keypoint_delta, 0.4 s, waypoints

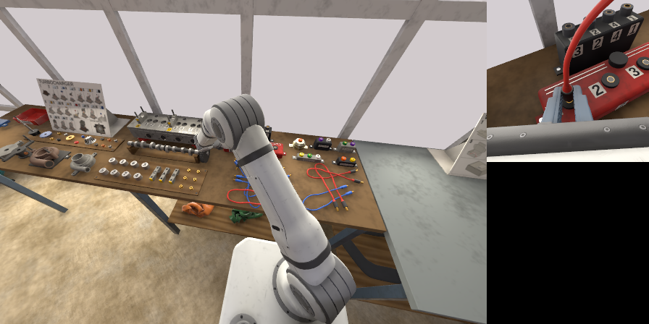R -68 597 664, 45 56 70, 84 0 -54, 15. Base. Head 10 50. Camera 672, 0 77 64, 100 0 0

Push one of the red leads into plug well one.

R500506500512500490488500506 B500500500 E500500
